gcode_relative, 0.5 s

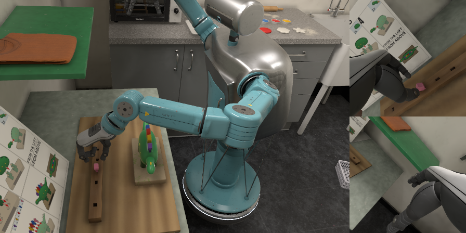R 460 -155 348, 0 0 -100, 100 0 0, 96, tips 15 -12 123, 21 106 124, 4 106 125. L 685 332 96, 0 0 -100, -100 3 0, 18, tips 15 -24 124, 15 -70 126, 6 -44 74. Base. Camera 643 907 720, -24 -73 -63, -97 25 8

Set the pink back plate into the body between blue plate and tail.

T2 G91 G1 X0.1 Y0.1 Z-23.1 A0.1 B0.2 C0.0 S10.1
T2 M100 (thumb) -0.2 -3.8 0.0
T2 M100 (index) 0.1 5.8 -0.9
